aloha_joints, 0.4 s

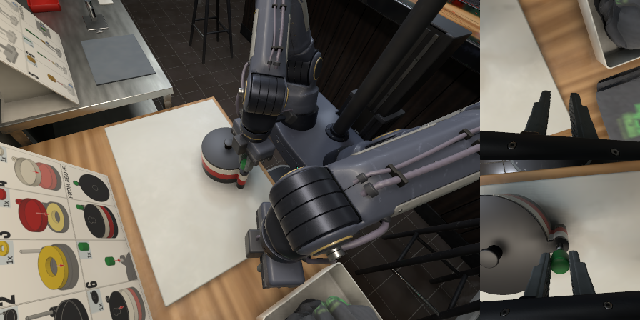R joints -24 36 19 97 -29 65 57, 400 20 137, 0 0 -100, 0 100 0, 21. L joints -5 26 -1 80 -20 77 -18, 508 244 202, 0 0 -100, 46 89 0, 22. Torso joints 477. Base. Camera 641 274 631, -38 -44 -81, -86 49 13
[-0.088, 0.451, -0.016, 1.396, -0.350, 1.336, -0.309, 0.20, -0.421, 0.636, 0.327, 1.692, -0.508, 1.135, 0.992, 0.19, 0.477, 0.000, 0.000, 0.000]

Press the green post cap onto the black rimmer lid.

[-0.088, 0.452, -0.016, 1.396, -0.350, 1.336, -0.309, 0.20, -0.424, 0.645, 0.320, 1.722, -0.516, 1.100, 1.009, 0.00, 0.477, 0.000, 0.000, 0.000]
